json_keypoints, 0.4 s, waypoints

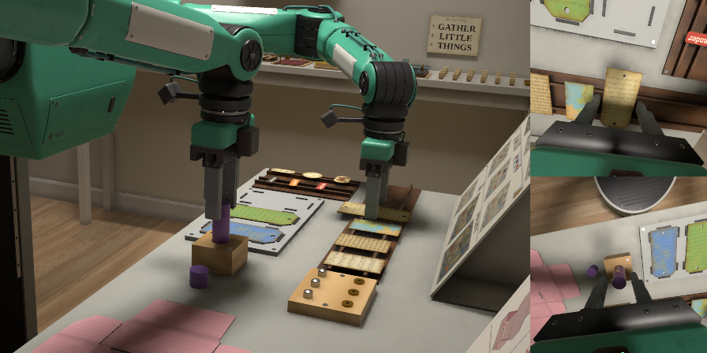R 480 -196 86, -1 -1 -100, 0 100 -1, 44. L 647 91 23, 0 0 -100, 2 100 0, 67. Base. Camera 814 -1004 393, -31 91 -29, 94 33 5
{"right": {"points": [481.2, -194.8, 206.3, 480.1, -227.7, 86.6, 480.4, -163.8, 86.1]}, "left": {"points": [647.1, 90.9, 143.2, 648.0, 134.7, 23.4, 646.5, 48.0, 23.0]}, "base": [0.0, 0.0, 0.000]}

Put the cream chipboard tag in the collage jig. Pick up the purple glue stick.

{"right": {"points": [480.3, -193.7, 180.1, 479.5, -226.5, 60.4, 479.9, -162.6, 59.9]}, "left": {"points": [646.1, 92.2, 138.7, 647.3, 135.1, 18.5, 645.0, 48.3, 18.8]}, "base": [-0.2, 0.1, 0.000]}
